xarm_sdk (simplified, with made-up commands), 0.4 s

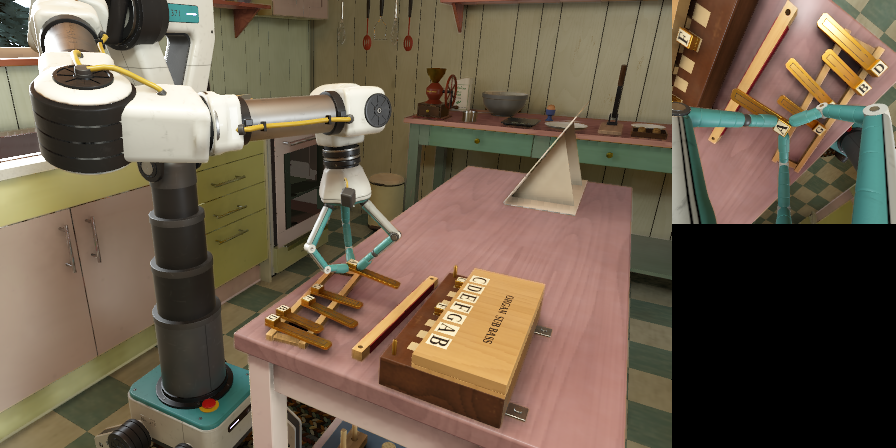R 492 -92 51, 12 0 -99, -99 0 -12, 18, tips 0 -16 165, 13 7 166, -13 7 166. Base. Camera 804 -779 438, -42 84 -35, 89 45 1
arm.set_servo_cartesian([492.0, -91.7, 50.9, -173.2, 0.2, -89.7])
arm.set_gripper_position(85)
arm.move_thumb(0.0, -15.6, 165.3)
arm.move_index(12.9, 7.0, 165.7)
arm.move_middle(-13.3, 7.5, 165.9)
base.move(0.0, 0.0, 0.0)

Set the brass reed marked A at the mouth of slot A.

arm.set_servo_cartesian([540.4, -177.2, 39.1, -173.6, -0.1, -93.0])
arm.set_gripper_position(14)
arm.move_thumb(0.0, -9.1, 161.7)
arm.move_index(3.1, 2.0, 160.5)
arm.move_middle(-3.8, 1.8, 161.1)
base.move(0.0, 0.1, 0.0)
